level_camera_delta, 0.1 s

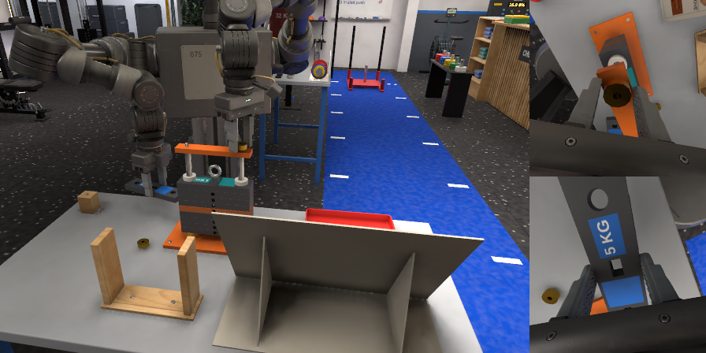R -305 506 952, 0 100 -1, 43 1 90, 50. L -52 313 810, 0 100 0, -66 0 -75, 37. Base. Camera 591, 1 44 90, 100 -1 0

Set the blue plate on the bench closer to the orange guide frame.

R513497522501474500490 L500500501499564500500 B500500500
